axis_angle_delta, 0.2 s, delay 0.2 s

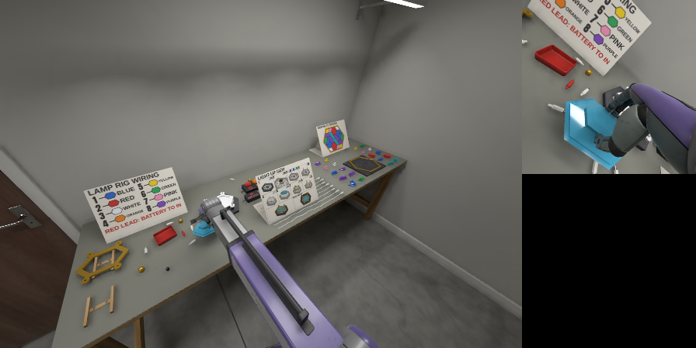R 692 303 974, 0 0 -100, 91 41 0, 40, tips 15 16 122, 21 72 123, 4 72 123, -12 72 120, -28 67 107. Base. Camera 43 154 1703, 80 -17 -57, -21 -98 0

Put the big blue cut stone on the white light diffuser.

position: 9.7 -2.5 2.1; rotation: -0.13 -0.94 -0.31 0.4; gripper: 2.6; thumb: 0.1 1.6 -0.3; index: 0.0 -1.0 -0.2; middle: 0.0 -0.5 -0.1; ring: 0.0 -0.1 -0.1; little: 0.0 0.0 0.0
base: 0.0 0.0 0.0
